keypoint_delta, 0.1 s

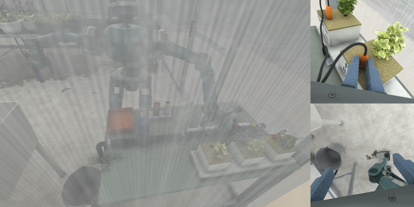R -693 515 864, 0 100 0, -1 0 100, 110. L 450 540 424, 77 46 -44, -49 -1 -87, 13. Base. Camera 644, 4 63 77, 100 -6 0

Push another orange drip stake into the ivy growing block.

R502499498499500501499500501 L501506499503506513490505489 B500500500
